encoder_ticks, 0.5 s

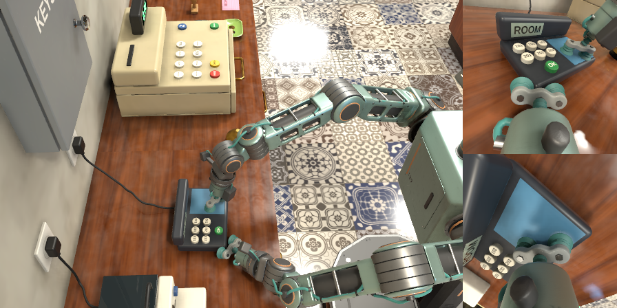R joints 122 -17 12 50 -1 -56 -117, 719 7 26, 23 12 -97, -63 -74 -24, 40. L joints 128 20 11 98 -37 10 125, 686 139 24, 66 -66 -35, -71 -71 1, 40. Torso joints 534. Camera 685 763 1125, -2 -65 -76, -100 3 -1
3440,1853,2185,2614,2034,1409,713,40,3506,2281,2168,3165,1632,2156,3473,40,534

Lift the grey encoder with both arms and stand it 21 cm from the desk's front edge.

3516,1893,2292,2704,2178,1488,598,40,3579,2315,2118,3246,1640,2131,3445,40,533
